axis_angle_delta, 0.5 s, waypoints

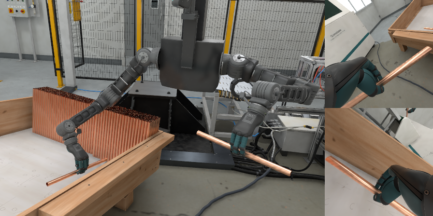R 476 -426 379, 13 -4 -99, 28 96 -1, 13, tips 14 31 125, 22 59 125, 5 59 125, -12 59 121. L 544 290 700, -1 1 -100, -89 47 1, 14, tips 14 -32 124, 21 -61 125, 5 -62 123, -12 -60 121. Base. Camera 1330 232 1145, -89 -26 -38, -29 95 4

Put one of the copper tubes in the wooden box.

right position: 1.5 -0.7 -9.2; rotation: -0.98 -0.18 -0.01 0.5; gripper: 0.0; thumb: 0.2 2.4 -0.9; index: -0.2 -1.3 -0.5; middle: 0.0 -0.7 -0.3; ring: 0.0 -0.3 -0.1
left position: 0.0 0.0 0.0; rotation: -0.96 -0.22 -0.14 0.1; gripper: 0.0; thumb: 0.0 -1.9 -0.7; index: -0.1 1.4 -0.5; middle: 0.0 0.2 -0.1; ring: 0.0 0.4 -0.1
base: 0.0 0.0 0.0
